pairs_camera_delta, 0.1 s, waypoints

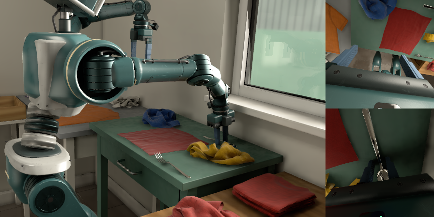R 242 131 1414, 8 95 31, 82 -23 52, 30. L -96 -222 1490, -4 97 24, 56 22 -80, 110. Base. Camera 1291, 4 -97 -24

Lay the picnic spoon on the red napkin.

R: position x=+0 y=+2 z=+1 rotation rx=+0.0 ry=+0.0 rz=+0.0 grip=-6 | L: position x=+0 y=-1 z=+0 | base forward=+0 left=+0 turn_left=+0.0
